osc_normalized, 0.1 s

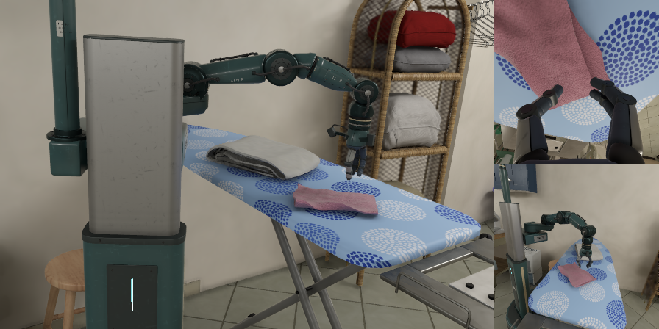R 128 -560 982, 0 1 -100, 81 -59 -1, 37, tips 0 -26 122, 10 25 123, -10 25 123. Camera -1167 -163 1385, 95 -8 -29, -6 -100 6

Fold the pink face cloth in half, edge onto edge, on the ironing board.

[0.001, -0.036, -0.024, 0.000, -0.007, 0.148, 0.30, 0.000, 0.000, 0.000, 0.000, 0.000, 0.000, 0.000, 0.000, 0.000]
